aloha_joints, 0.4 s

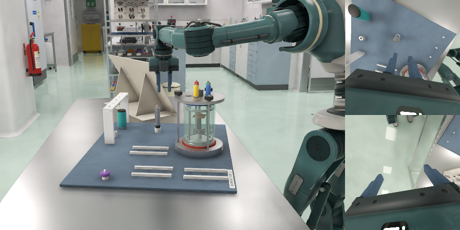R joints 117 30 -96 103 -66 92 -108, 407 -88 378, 0 0 -100, 0 100 0, 110. L joints 55 76 -55 91 -96 88 -15, 440 471 195, 6 -4 -100, -46 -89 1, 29. Torso joints 466. Base. Camera -744 1142 474, 83 -49 -27, -51 -86 0
[0.964, 1.328, -0.958, 1.593, -1.679, 1.528, -0.259, 0.26, 2.046, 0.528, -1.679, 1.802, -1.144, 1.609, -1.880, 1.00, 0.466, 0.000, 0.000, 0.000]

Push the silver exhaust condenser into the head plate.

[0.989, 1.134, -1.002, 1.337, -1.805, 1.546, -0.237, 0.26, 2.046, 0.528, -1.679, 1.803, -1.143, 1.609, -1.879, 1.00, 0.466, 0.000, 0.000, 0.000]
